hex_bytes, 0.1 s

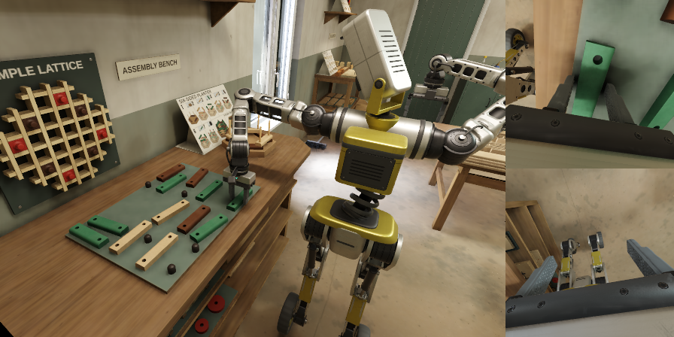R 712 337 1079, 0 100 0, 89 0 -46, 110. L -33 606 833, 0 100 1, -89 -1 46, 48. Base. Camera 632, 2 49 87, 100 -3 0

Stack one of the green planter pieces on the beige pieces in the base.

800800800800800800000800800800800800800C37800800800
